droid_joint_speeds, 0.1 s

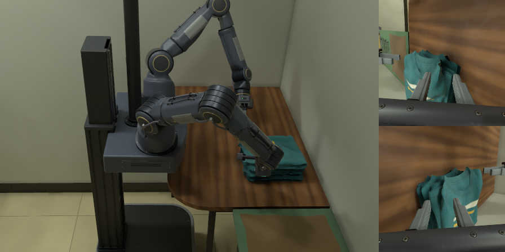R joints 38 44 19 101 14 48 -33, 443 -200 116, 0 71 -70, 0 70 71, 40. L joints 9 46 6 113 43 31 -44, 418 46 115, 0 -71 -71, 0 71 -71, 40. Torso joints 561. Base. Camera 118 -1476 1163, 4 82 -57, 100 -3 3

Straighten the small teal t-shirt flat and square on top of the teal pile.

[0.13, 0.17, 0.06, -0.06, 0.08, 0.06, -0.16, 0.63, 0.32, 0.16, 0.20, 0.00, 0.13, 0.02, -0.34, 0.64, 0.001, 0.000, 0.000, 0.00]
